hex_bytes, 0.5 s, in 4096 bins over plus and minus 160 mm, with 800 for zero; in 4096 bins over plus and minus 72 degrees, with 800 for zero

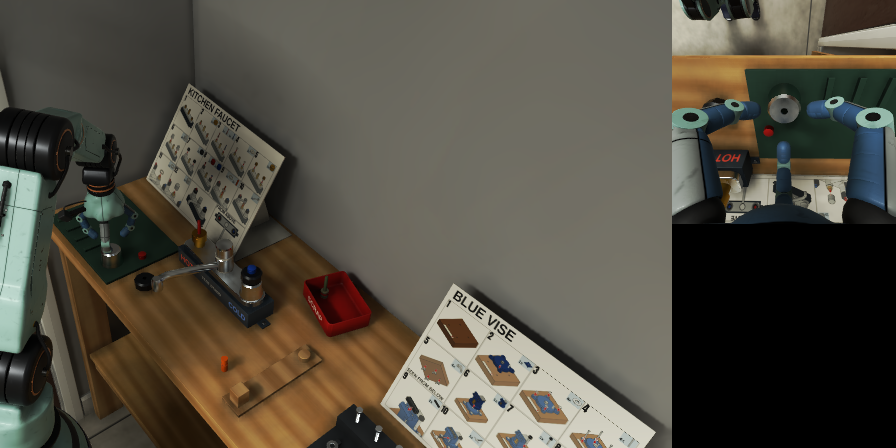R -423 1050 1151, 0 100 -1, -22 1 97, 57, tips 0 -37 138, 32 18 138, -32 18 138. Base. Camera 1125, 7 63 77, 99 -11 0

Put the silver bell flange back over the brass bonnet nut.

7FE8039EB800800800992800800800800800800800800800800800800
